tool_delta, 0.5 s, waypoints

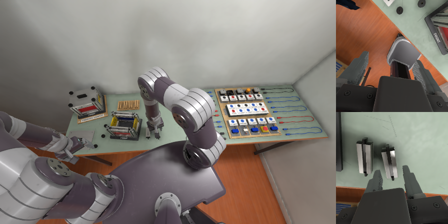R -76 819 325, 1 100 -1, 93 0 37, 44. L -439 673 146, -1 100 1, 79 0 61, 94. Base. Camera 890, 0 87 49, 100 0 0

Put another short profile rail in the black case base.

R497497548500501505500 L500500500 B500500500
